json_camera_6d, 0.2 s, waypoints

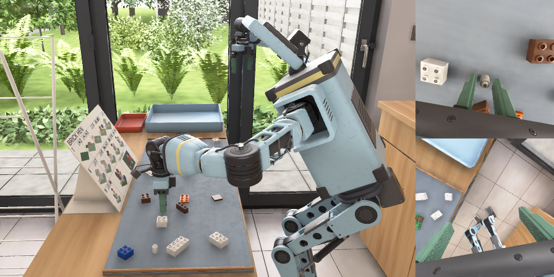R 170 -345 1805, 0 93 36, 70 -26 66, 110. L -150 226 1225, 0 93 36, -6 -36 93, 27. Base. Camera 1446, 0 -93 -36
{"right": {"position": [0.170, -0.345, 1.805], "rotation": [-0.709, -0.253, 0.658, 0.705, -0.259, 0.660], "gripper": 0.110}, "left": {"position": [-0.150, 0.226, 1.225], "rotation": [-0.998, 0.021, -0.053, -0.057, -0.362, 0.931], "gripper": 0.027}, "base": [0.000, 0.000, 0.000]}

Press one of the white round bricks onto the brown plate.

{"right": {"position": [0.170, -0.345, 1.805], "rotation": [-0.709, -0.253, 0.658, 0.705, -0.259, 0.660], "gripper": 0.110}, "left": {"position": [-0.150, 0.228, 1.226], "rotation": [-0.998, 0.020, -0.053, -0.057, -0.362, 0.930], "gripper": 0.027}, "base": [0.000, 0.000, 0.000]}
